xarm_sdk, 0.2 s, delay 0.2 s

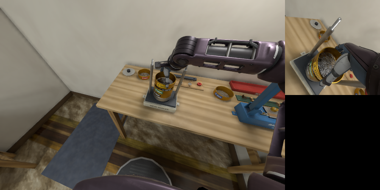R 511 -24 178, -4 -1 -100, 97 25 -4, 81, tips 13 -16 100, 18 95 100, 4 95 103, -11 92 101, -23 87 86. Base. Head 11 50. Camera 127 13 489, 63 12 -76, 19 -98 0
arm.set_servo_cartesian([510.9, -24.3, 178.3, -177.8, 0.2, 104.5])
arm.set_gripper_position(850)
arm.move_thumb(13.0, -16.4, 100.1)
arm.move_index(18.1, 95.3, 100.3)
arm.move_middle(3.6, 95.3, 103.1)
arm.move_ring(-10.5, 92.0, 101.4)
arm.move_little(-23.1, 86.9, 86.1)
base.move(0.0, 0.0, 0.0)
head.move(11.0, 49.7)

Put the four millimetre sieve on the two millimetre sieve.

arm.set_servo_cartesian([510.2, -25.0, 168.9, -178.2, 0.8, 104.4])
arm.move_thumb(9.3, -7.1, 102.2)
arm.move_index(17.7, 87.2, 104.1)
arm.move_middle(3.2, 87.6, 105.0)
arm.move_ring(-9.4, 84.3, 103.4)
arm.move_little(-23.2, 86.9, 86.1)
